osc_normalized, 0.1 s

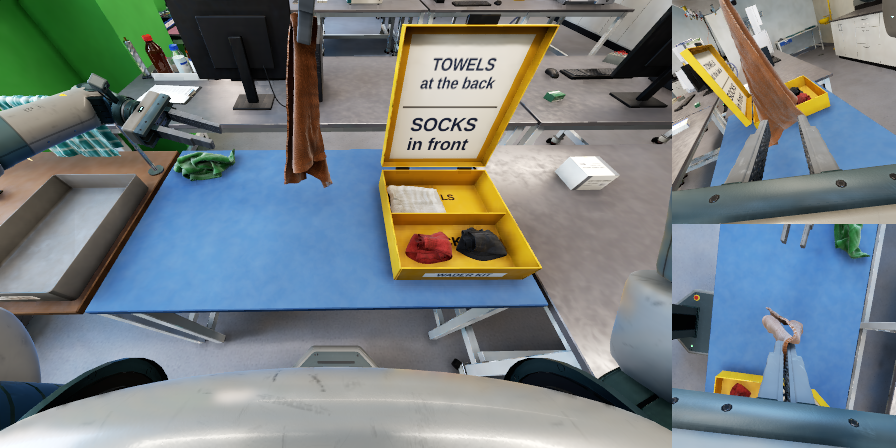R 638 59 521, -1 20 -98, 100 0 0, 3. L 631 310 324, -11 -96 -24, -97 16 -20, 40. Base. Head 0 54. Camera 129 3 651, 58 0 -82, 0 -100 0

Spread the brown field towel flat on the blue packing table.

[-0.003, 0.003, 0.003, -0.010, 0.006, 0.011, 0.98, 0.006, 0.002, -0.044, -0.035, 0.041, 0.029, 0.38, 0.000, 0.000, 0.000, 0.000, 0.000]
